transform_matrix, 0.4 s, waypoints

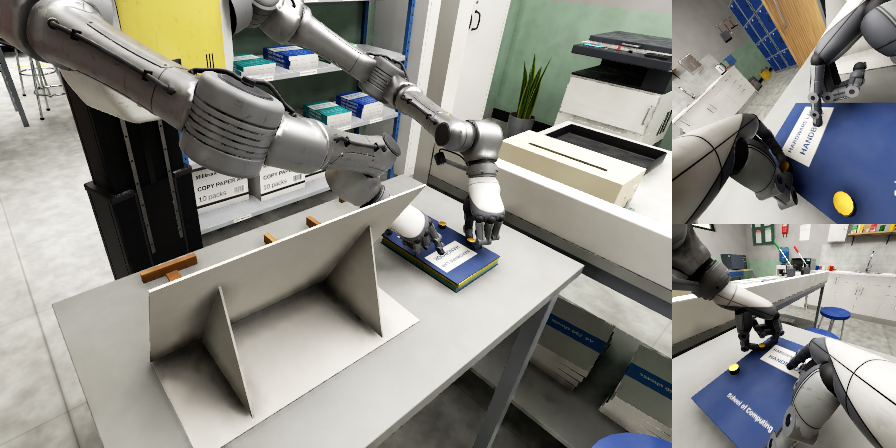R 566 207 37, -1 53 -85, 100 -2 -2, 76, tips 8 -13 132, 16 111 134, 7 47 81, -11 43 72. L 668 287 27, 2 -1 -100, -63 77 -2, 5, tips 17 -35 122, 19 -64 123, 7 -47 80, -11 -44 71. Base. Camera 832 -529 565, -46 70 -55, 82 57 4
right matrix: 0.030 1.000 -0.008 0.566 0.848 -0.021 0.529 0.207 0.529 -0.023 -0.848 0.037; gripper: 0.076; thumb: 0.008 -0.013 0.132; index: 0.016 0.111 0.134; middle: 0.007 0.047 0.081; ring: -0.011 0.043 0.072
left matrix: -0.773 -0.634 0.024 0.668 -0.634 0.773 -0.009 0.287 -0.013 -0.022 -1.000 0.027; gripper: 0.005; thumb: 0.017 -0.035 0.122; index: 0.019 -0.064 0.123; middle: 0.007 -0.047 0.080; ring: -0.011 -0.044 0.071
base: 0.000 0.000 0.000

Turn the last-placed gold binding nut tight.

right matrix: 0.034 0.999 -0.015 0.565 0.849 -0.021 0.528 0.207 0.527 -0.031 -0.849 0.025; gripper: 0.061; thumb: 0.009 -0.006 0.134; index: 0.013 0.098 0.137; middle: 0.006 0.047 0.081; ring: -0.010 0.043 0.071
left matrix: -0.978 0.211 -0.003 0.670 0.211 0.977 -0.029 0.286 -0.003 -0.029 -1.000 0.025; gripper: 0.000; thumb: 0.018 -0.045 0.119; index: 0.021 -0.056 0.119; middle: 0.007 -0.047 0.074; ring: -0.011 -0.044 0.066
